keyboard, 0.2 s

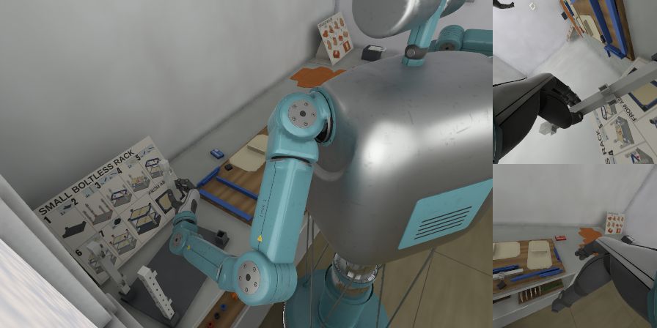R 495 481 985, -40 92 -4, -13 -2 99, 96, tips 15 -12 123, 21 106 124, 4 106 125. L -272 633 623, -76 6 65, -64 16 -75, 15, tips 11 -35 123, 21 -63 128, 4 -66 129. Base. Camera 835, -4 65 76, 100 6 0

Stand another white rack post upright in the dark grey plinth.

L> f3 s1 x15
